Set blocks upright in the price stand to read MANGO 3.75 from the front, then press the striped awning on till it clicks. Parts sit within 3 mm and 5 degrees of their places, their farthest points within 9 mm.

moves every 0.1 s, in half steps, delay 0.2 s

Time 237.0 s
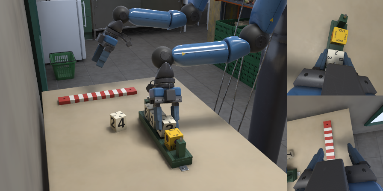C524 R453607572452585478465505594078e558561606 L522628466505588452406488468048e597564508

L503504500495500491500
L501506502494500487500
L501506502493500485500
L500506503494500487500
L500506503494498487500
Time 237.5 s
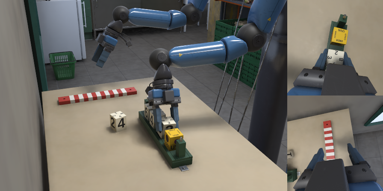C524 R453607572452585478465505594078e558561606 L522629466509585449405492469048e594563508

L498504501494498489500
L500502503
hold
hold
L502500499502500499510
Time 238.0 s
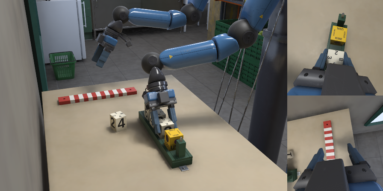C524 R453607572452585478465505594078e558561606 L522630466518581445405500468048e587560508

hold
L500500500500500500500
L501498502
hold
hold
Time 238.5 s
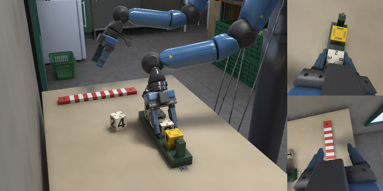C524 R453607572452585478465505594078e558561606 L522630466518582445405500469057e587560508

hold
R502506496 L500488500
R501518489502502499500 L500474500
R501540473504504499500 L502450499
R503562459506504501500 L504432499
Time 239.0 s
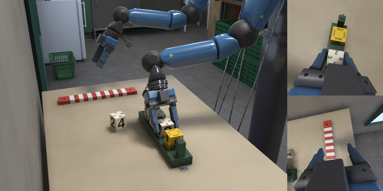C524 R453609571452585478465505594078e558561606 L522628466518582445405500469058e588561508

R505570452504504499500 L519438495498502504500
R505566455504504499500 L536458491498504510500
R505546468504504499500 L563478485497504515500
R505524483 L586492479496506521500
L600498478497508525500
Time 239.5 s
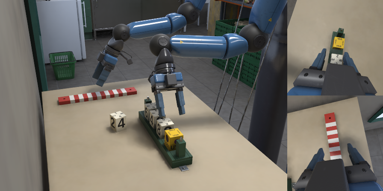C524 R453625560452586484469501595078e554559600 L527614465512582444405494471058e597564509

R502498499 L606500478499508527500
L607500480501508527500
L603502481503508526500
L587506483505508522500
L568512486505506516500
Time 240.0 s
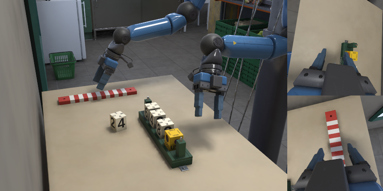C524 R454627559452587485470500595078e553558599 L556614459488582444407471478058e635567516

L544516490503502510500
L522518498
L507512499
L502504499500500500500
hold
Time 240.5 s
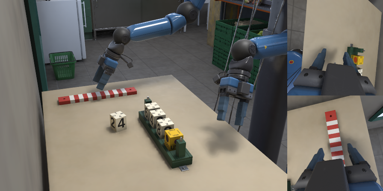C524 R454627559452587485470500595078e553558599 L569617457477582448410461480058e651563529

hold
R500502500
R500506500
R497514500
R494524499
R493534498
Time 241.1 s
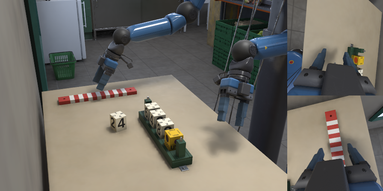C524 R454628559452587485470500595078e553558599 L569617457476582448410461480058e651563529

R496538498
R497534500
R500528500501500502460
R500516500501500502460
R500508500500500500460
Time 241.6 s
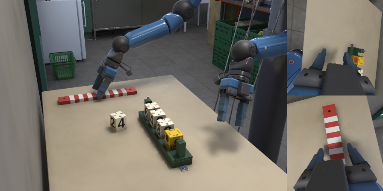C524 R452637558452587485470500595078e548555597 L569618457477582448410461480058e651563529

R500502500500500500462
hold
hold
R500498500
hold
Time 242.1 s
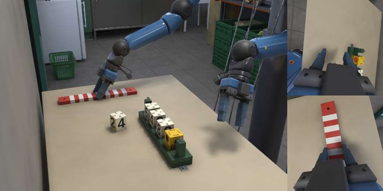C524 R452639558452586485470499595048e547554596 L569617457477582448410461480058e651563529

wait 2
R503496495500498500500
R510490487500494500500
R523476468500484500500
R538462449500474500500
R553450429500464500500
R564440414500456500500
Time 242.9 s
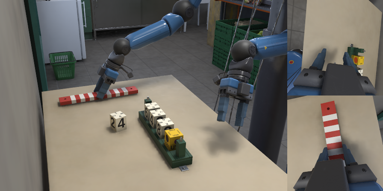C524 R455637555453587482464499593047e550556596 L569618457477582448410461480058e651563529

R569436408499452498500
R571436406499452498500
R569440408500452500500
R569444408500450500500
R571456406499450498500
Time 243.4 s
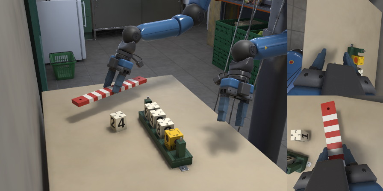C524 R472621532464587465430500571047e560560595 L569617457477582447410461480058e651563529

R571470406499452498500
R572484408499452498500
R571494409500452500500
R572500411498452501500
R572502411499452498500
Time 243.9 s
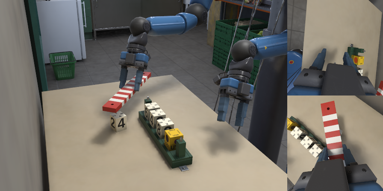C524 R492611506484587453405500531047e560558588 L569617457477582447410461480058e651563529

R572506414499454498500
R568510416500454500500
R559512429500460500500
R546508445500470500500
R530506468500482500500
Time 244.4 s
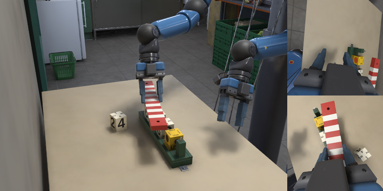C524 R512613482507587450401500486047e557550573 L569617457477582447410461480058e651563529

R513502484500490500500
R503500497
R500498500
hold
hold
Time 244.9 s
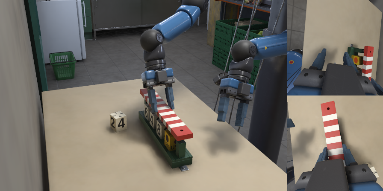C524 R519614473515587452405500469047e555543564 L569618457477582448410461480058e651563529

hold
hold
R498502501
R498506501
R498508501
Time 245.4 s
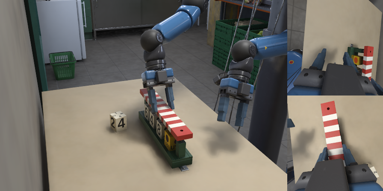C524 R519614473515587452405500469047e555543564 L569618457477582448410461480058e651563529

R500508500
R501508502
R501508502
R500508500
R500508500
